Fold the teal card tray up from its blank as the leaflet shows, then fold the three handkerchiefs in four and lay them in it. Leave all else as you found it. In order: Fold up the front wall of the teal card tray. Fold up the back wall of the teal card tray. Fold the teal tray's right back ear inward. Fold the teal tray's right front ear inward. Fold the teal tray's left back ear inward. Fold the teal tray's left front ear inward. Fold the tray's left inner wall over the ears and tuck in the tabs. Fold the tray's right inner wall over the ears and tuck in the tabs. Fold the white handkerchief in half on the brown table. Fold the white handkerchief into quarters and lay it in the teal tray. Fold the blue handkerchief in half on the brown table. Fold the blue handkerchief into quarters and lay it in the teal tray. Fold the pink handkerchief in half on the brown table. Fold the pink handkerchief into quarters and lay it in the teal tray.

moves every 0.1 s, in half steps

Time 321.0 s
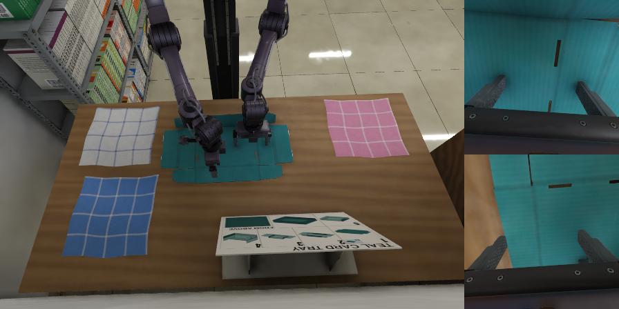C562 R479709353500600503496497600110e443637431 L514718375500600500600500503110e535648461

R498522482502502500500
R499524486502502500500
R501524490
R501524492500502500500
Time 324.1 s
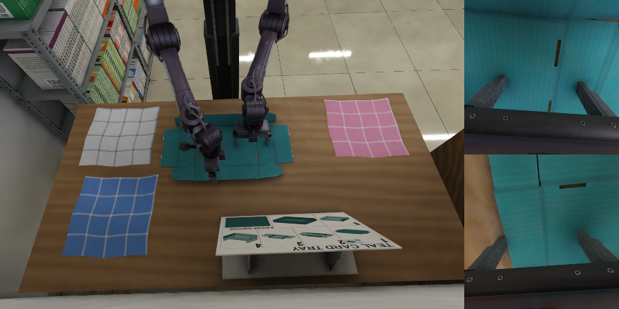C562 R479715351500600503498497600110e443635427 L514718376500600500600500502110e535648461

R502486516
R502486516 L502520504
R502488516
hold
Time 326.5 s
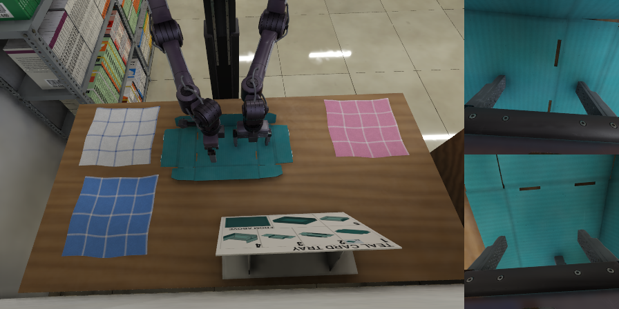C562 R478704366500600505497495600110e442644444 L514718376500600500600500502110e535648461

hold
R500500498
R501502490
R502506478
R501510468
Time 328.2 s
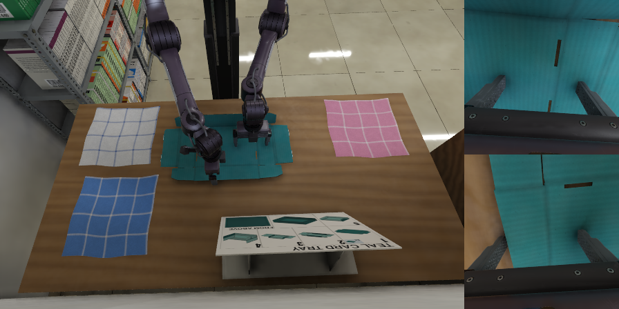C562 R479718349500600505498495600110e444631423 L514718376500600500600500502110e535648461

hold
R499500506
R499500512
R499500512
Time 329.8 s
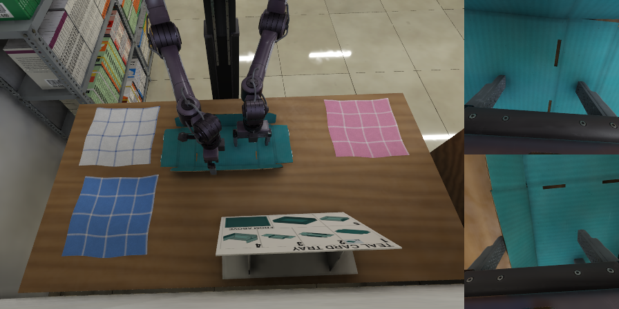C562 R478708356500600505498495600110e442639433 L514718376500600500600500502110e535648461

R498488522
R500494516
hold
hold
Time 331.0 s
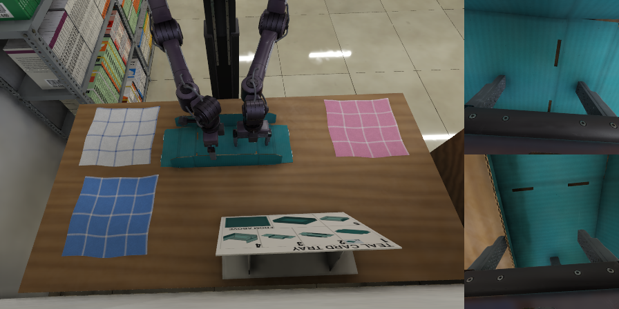C562 R478705370500600504498496600110e441645447 L514718376500600500600500502110e535648461

R498512526
R500512522
R499510514
hold
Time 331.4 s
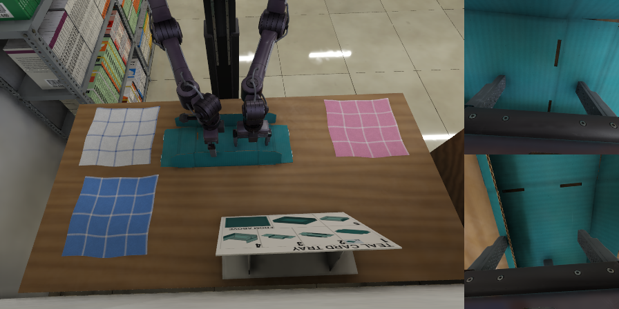C562 R478707373500600504498496600110e440646450 L514718376500600500600500502110e535648461

hold
hold
R501506506
R499508510
R499510512
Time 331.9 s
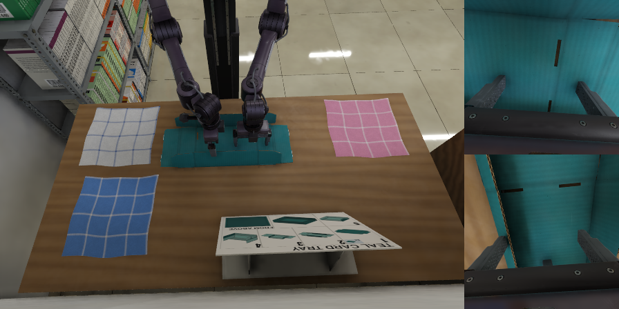C562 R478707374500600504498496600110e440647451 L514718376500600500600500502110e535648461

R499512512
R499512512
R499514512
R499514510
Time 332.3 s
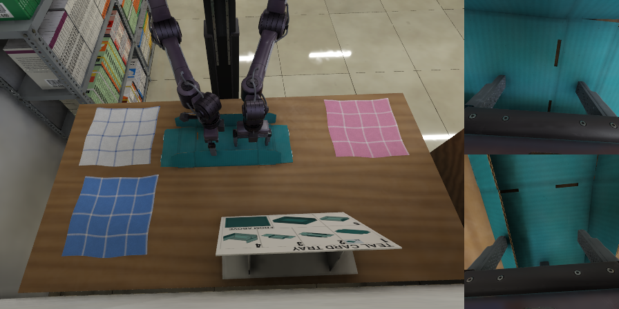C562 R478708375500600504498496600110e439647452 L514718376500600500600500502110e535648461

R499516512
R499516512504500502500
hold
R499514510
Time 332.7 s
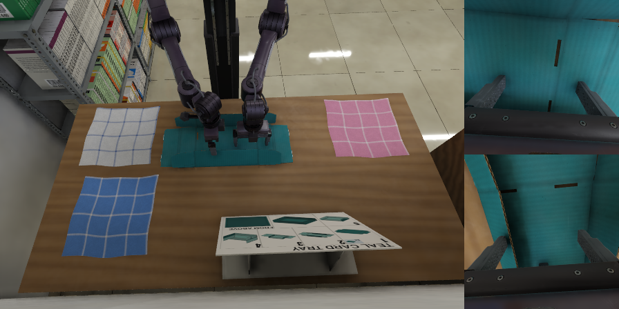C562 R478709376500600503499497600110e438647453 L514718376500600500600500502110e535648461

hold
hold
hold
hold
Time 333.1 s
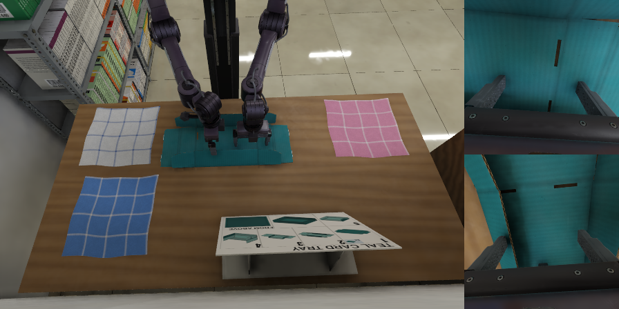C562 R478709376500600503499497600110e438647453 L514718376500600500600500502110e535648461

hold
hold
hold
hold
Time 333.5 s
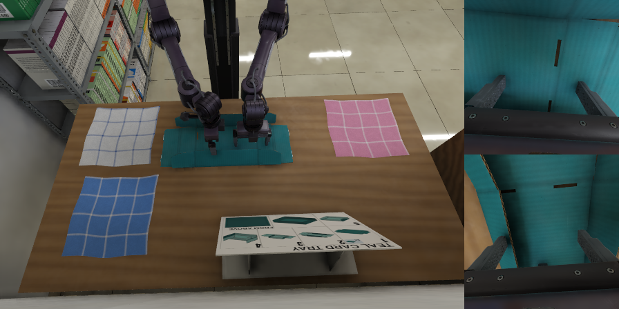C562 R478709376500600503499497600110e438647453 L514718376500600500600500502110e535648461

hold
hold
R499512508
R499514508
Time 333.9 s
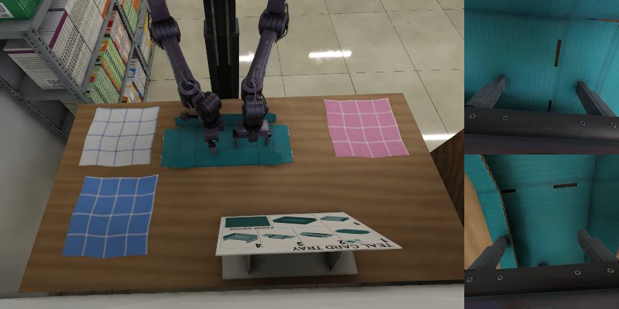C562 R478710376500600503499497600110e438647453 L514718376500600500600500502110e535648461

R499516510
hold
hold
hold
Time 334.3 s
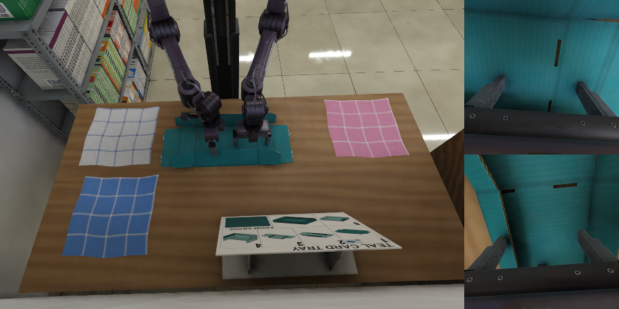C562 R478710376500600502499498600110e438647453 L514718376500600500600500502110e535648461

hold
hold
hold
hold
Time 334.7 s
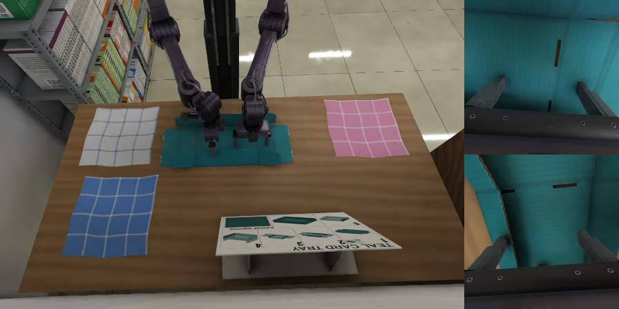C562 R478710376500600502499498600110e438647453 L514718376500600500600500502110e535648461

hold
R500502500
R499490492
R500482480
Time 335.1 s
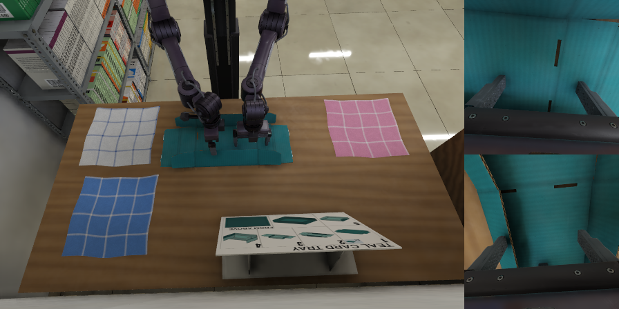C562 R478709376500600503499497600110e439647452 L514718376500600500600500502110e535648461

R500482474
R501484468
R501488466
R501494466
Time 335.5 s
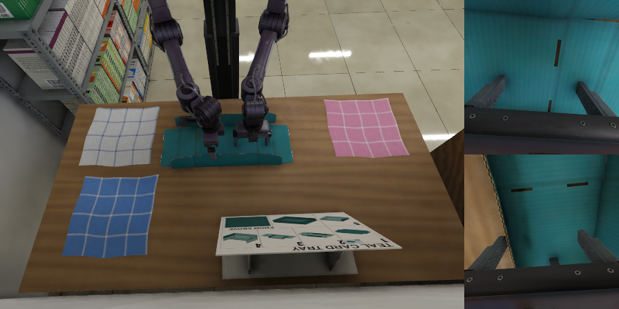C562 R478705368500600505498495600110e442645446 L514718376500600500600500502110e535648461

R501500466
R499504466
R495504468
R494502480
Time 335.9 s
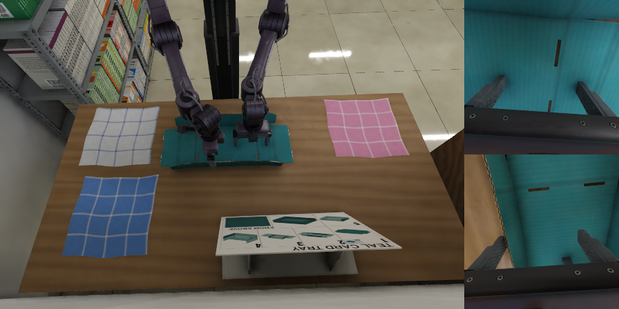C562 R478706361500600506498494600110e442642438 L514718376500600500600500502110e535648461

hold
R500500500
hold
R498502498500500500494
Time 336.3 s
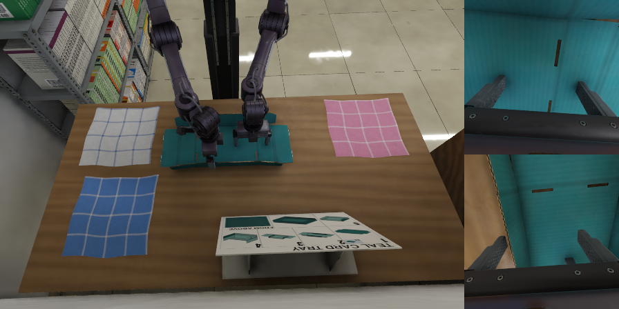C562 R477706360500600505498495600110e442641438 L514718376500600500600500502110e535648461

R481504494498500500500
R461506490496500500484
R438510484494500499500
R424514479494500499480
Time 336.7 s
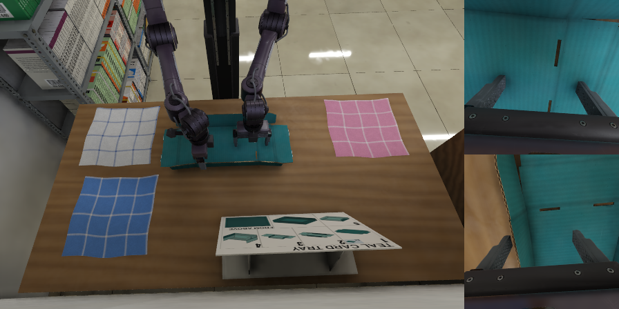C562 R467707357500600502499498600087e438642439 L514718376500600500600500502110e535648461

R420516477e470504505
R422514477496500500491e474502500
R428512481
R434510484500500500496
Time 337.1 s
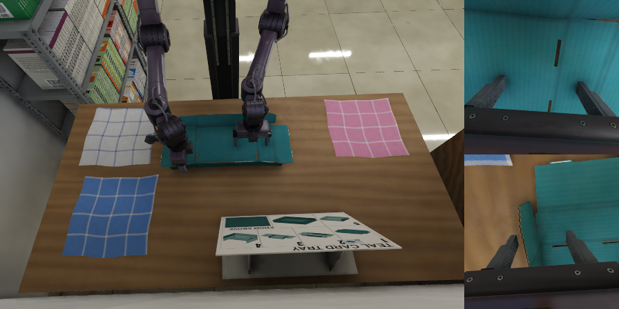C562 R450711353500600500499500600070e432643439 L514718376500600500600500502110e535648461

R451508487
R465508489
R484504496
R496500498
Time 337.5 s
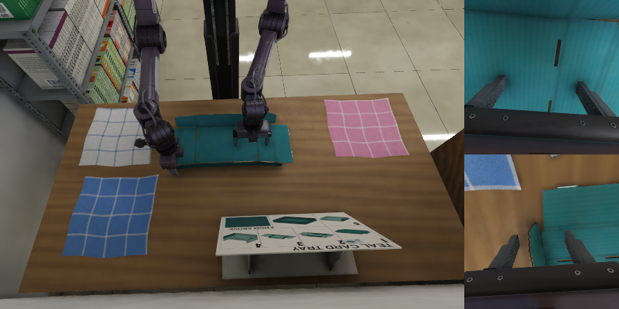C562 R443712351501600500499500600070e429642437 L514718376500600500600500502110e535648461

hold
hold
R499500510
R496498522
R497500534500500502500
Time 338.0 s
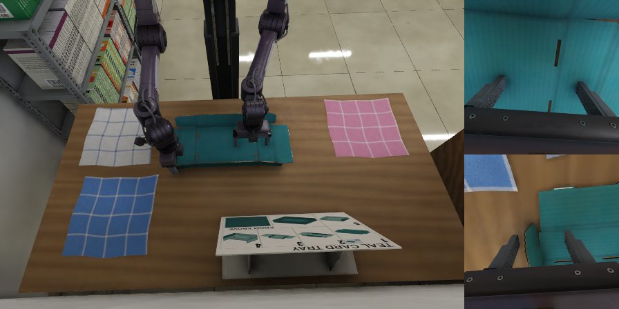C562 R443712354500600500499500600070e429643440 L514718376500600500600500502110e535648461

R502500540
R506500544
R510500543500500500500
R516502543
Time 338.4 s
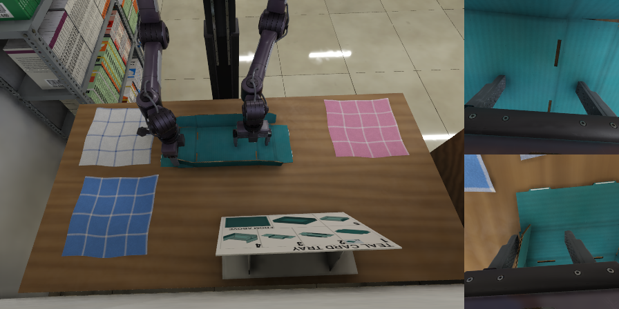C562 R444711363500600500499500600070e429647449 L514718376500600500600500502110e535648461

R524502540
R531500533
R535500529
R538500525
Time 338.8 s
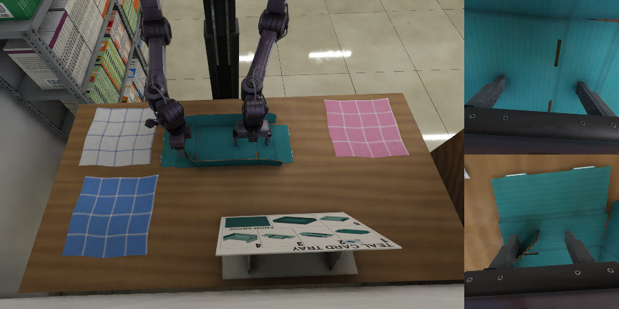C562 R450711371500600500499500600070e430648456 L514718376500600500600500502110e535648461

R540502520
R540502518
R542500516
R543500508
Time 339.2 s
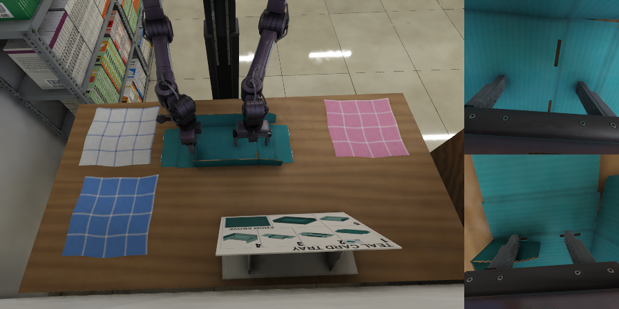C562 R459712375499600500499500600070e431649458 L514718376500600500600500502110e535648461

R544500498
R541500484
R536500475
R527500471
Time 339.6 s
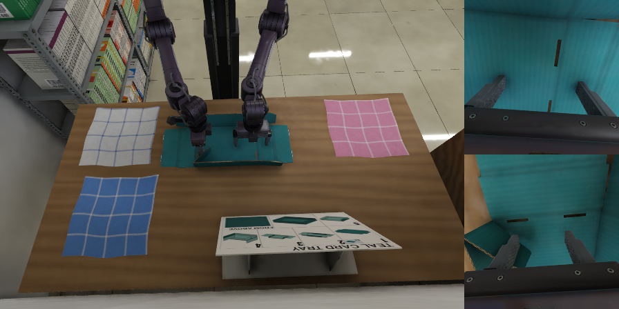C562 R467712372500600500499500600070e434648453 L514718376500600500600500502110e535648461

R521500472
R516498474
R510498481
R505500489
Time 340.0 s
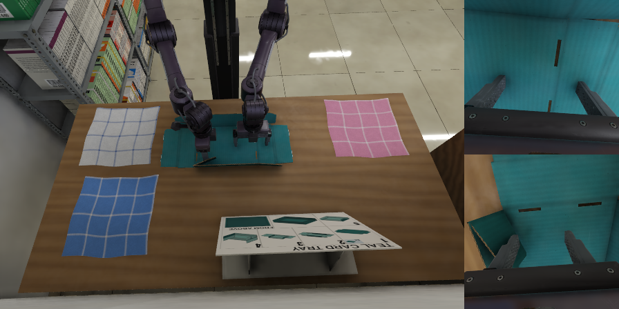C562 R471712367499600500499500600070e436646447 L514718376500600500600500502110e535648461

hold
hold
hold
hold
R493500511
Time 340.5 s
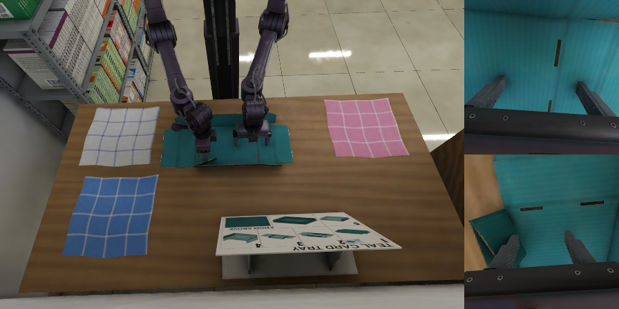C562 R471712366500600500499500600070e436646447 L514718376500600500600500502110e535648461

R486500523
R477500534
R469500537
R460502528
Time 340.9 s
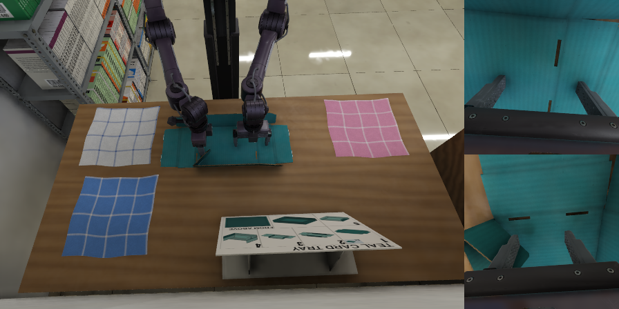C562 R466711373500600500499500600070e433648454 L514718376500600500600500502110e535648461

R453502514
R450500499
R451500489500500500497
R452500484
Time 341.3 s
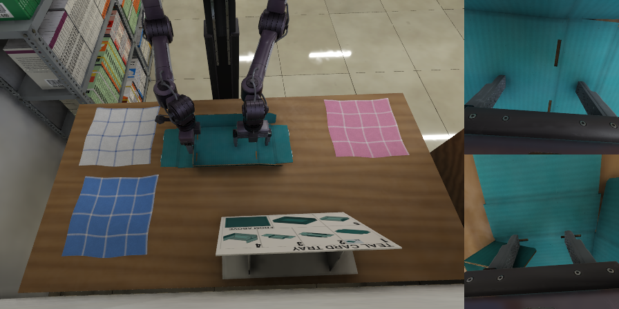C562 R455712374500600500499500600070e431649458 L514718376500600500600500502110e535648461

R457498490500500500487
R465488509
R471480533500500500475
R478476544
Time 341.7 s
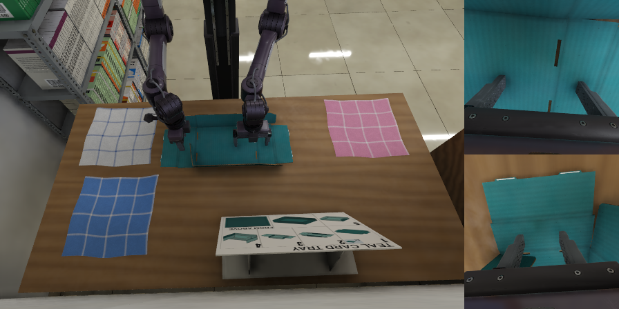C562 R447709376500600499499501600046e431649462 L514718376500600500600500502110e535648461

R482476548502500500482
R486476547
R488476547500500500479
R491478549
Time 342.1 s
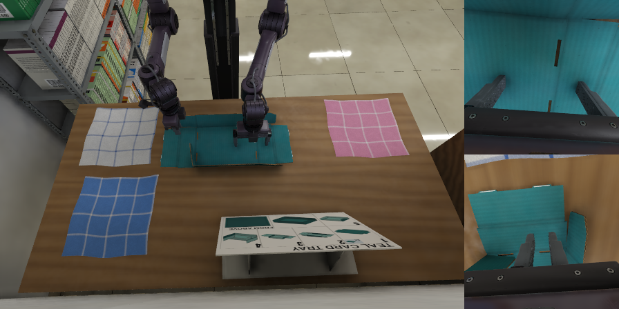C562 R443704386501600500499500600014e435650473 L514718376500600500600500502110e535648461

R493480549500500502486
R495488551
R497496553
R499500556
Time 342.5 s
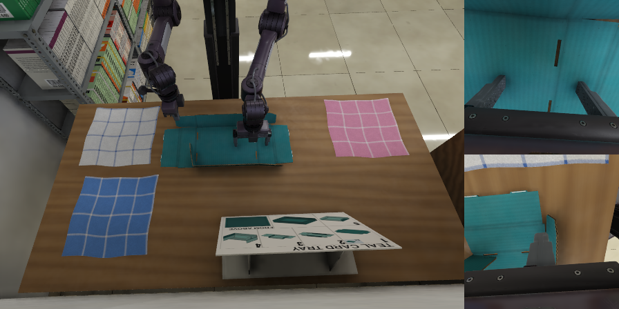C562 R442701396500600499499501600000e436648484 L514718376500600500600500502110e535648461

R499504556
R500510544
R501516532
R502528520
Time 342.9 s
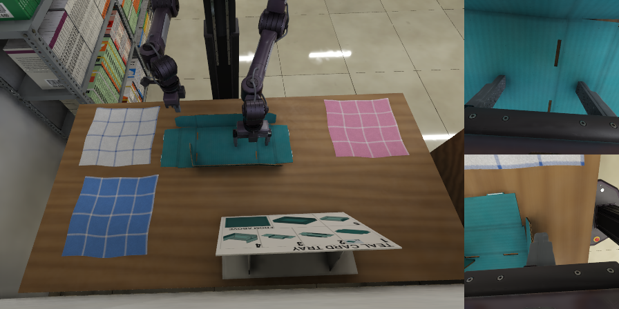C562 R442703408500600499499501600000e433646494 L514718376500600500600500502110e535648461

R501540512
R503538506
R502530502
R502516500
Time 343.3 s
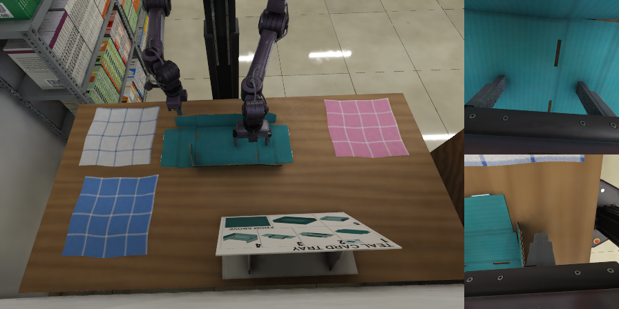C562 R442711410500600500499500600000e426646494 L514718376500600500600500502110e535648461

hold
hold
hold
R504502496500494500500
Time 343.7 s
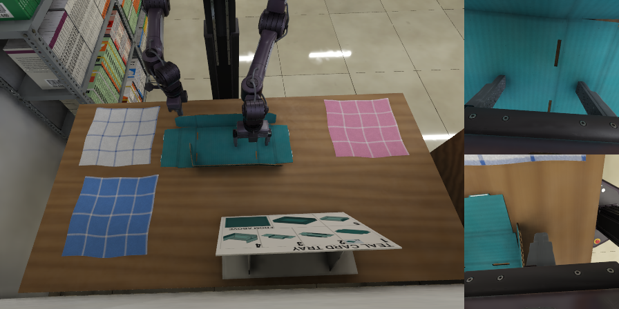C562 R442711410500600500498500600000e425646494 L514718376500600500600500502110e535648461

R507502491502490500500
R509502487502486500500
R511502485500482500500
R508502483500480500500
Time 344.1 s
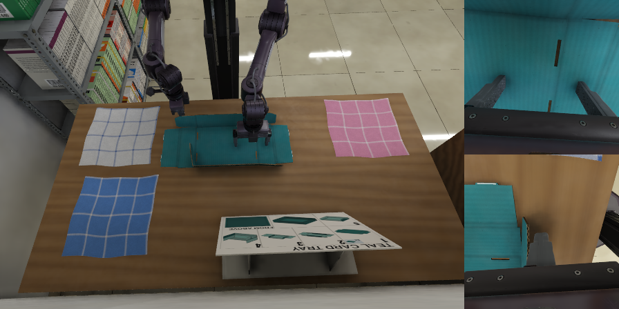C562 R444712407500600500486500599000e426647491 L514718376500600500600500502110e535648461

R504500484500480498500
R502500484500480498500
R500500484500480500500
R498500484500480500500
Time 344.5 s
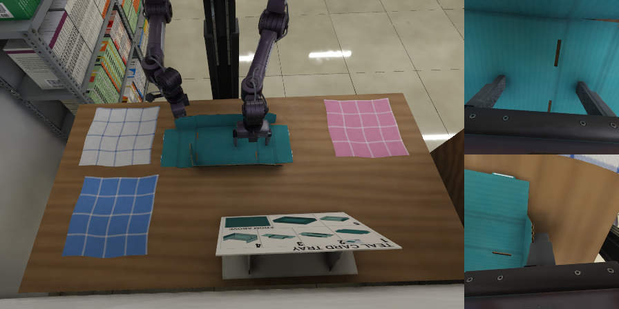C562 R444711403501600500471500596000e427648487 L514718376500600500600500502110e535648461

R498500484500480500500
R498502484500482500500
R498502482500482500500
R498504484500480502500
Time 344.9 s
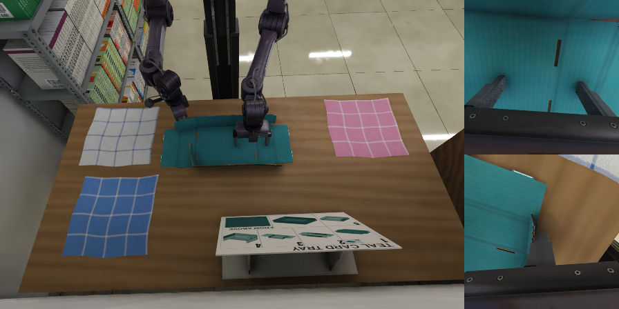C562 R444711400501600500457501590000e429649483 L514718376500600500600500502110e535648461

R500504484502480502500
R503504486502480500500
R505504485500480500500
R507504485500480500500
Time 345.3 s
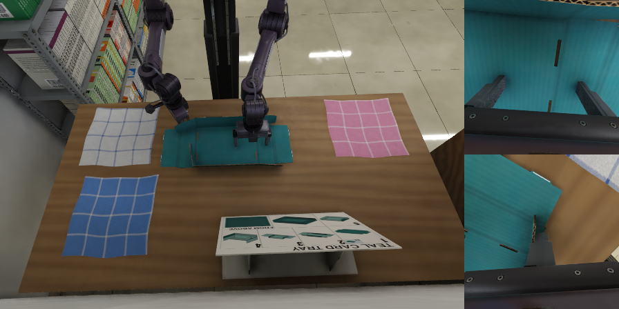C562 R444711396500600500443500583000e429649479 L514718376500600500600500502110e535648461

R507504485500480500500
R509504485500482500500
R509504487502480502500
R511504487502480502500
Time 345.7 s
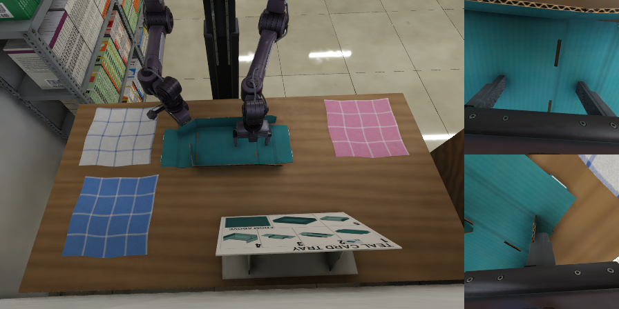C562 R445711393500600500433500574000e429650474 L514718376500600500600500502110e535648461

R513504487500480500500
R513504489500480500500
R511504489500480500500
R513504489500480500500
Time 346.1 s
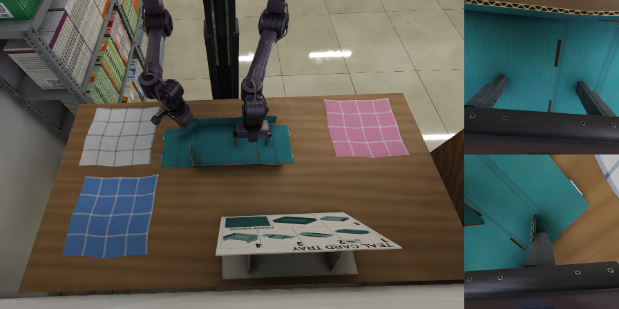C562 R447711390500600500423500563000e429650470 L514718376500600500600500502110e535648461

R513502489500480500500
R515502489500480500500
R515502491500482502500
R517502490500480500500
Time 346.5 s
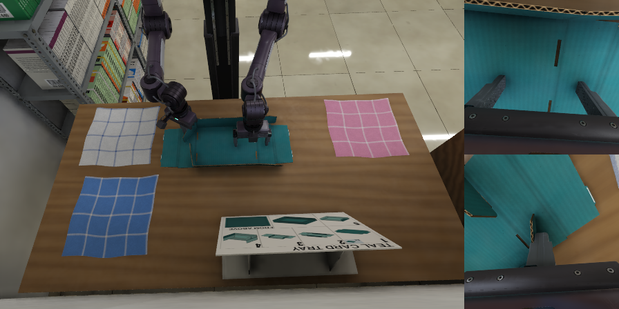C562 R450711387500600500413500549000e429650466 L514718376500600500600500502110e535648461

R515502491500480500500
R517502490500480500500
R519502490500480500500
R521502490500482500500
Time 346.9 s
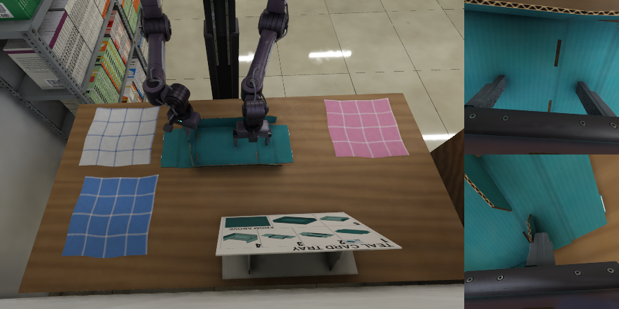C562 R453711386500600501406499535000e429649462 L514718375500600500600500502110e535648461

R521502492500482500500
R523502492500480498500
R524502494500480500500
R528502497500482500500
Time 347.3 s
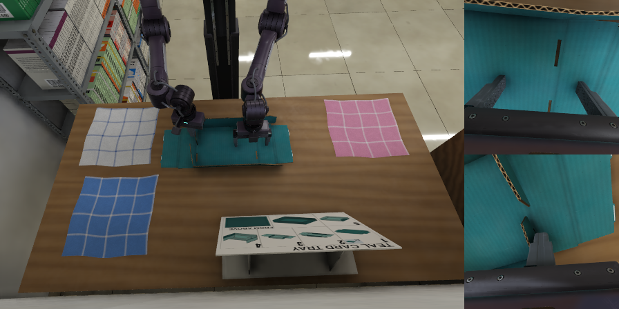C562 R457711384500600501403500522000e429649458 L514718375500600500600500502110e535648461

R530502501500482500500
R532502503500480500500
R533502507500482500500
R538502515500482500500
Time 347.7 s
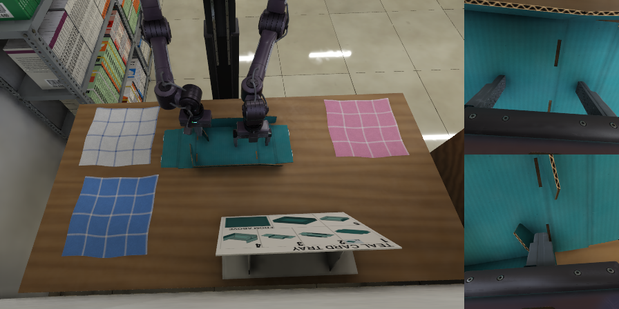C562 R464711385500600501400499506000e430648456 L514718375500600500600500502110e535648461

R538502521500484500500
R534502525500488500500
R529502527500494500500
R520502524500498500500
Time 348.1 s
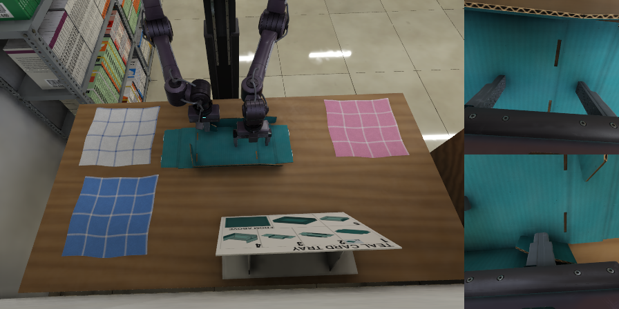C562 R471711390499600501400499498000e431649457 L514718375500600500600500502110e535648461

R512500519
R507502511
R502502504500500500500
hold
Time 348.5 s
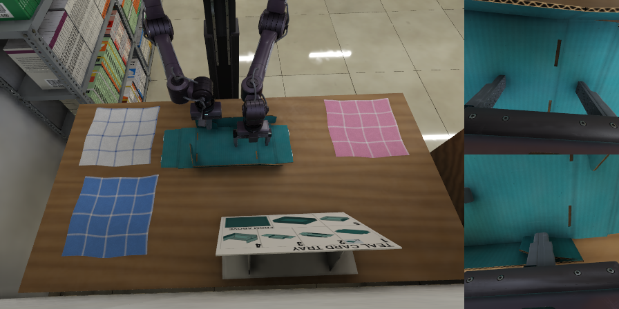C562 R473711392500600501400500498000e431649459 L514718375500600500600500502110e535648461

hold
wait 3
R487498485
R473494472498502500500e500500500
R454494464e496500502
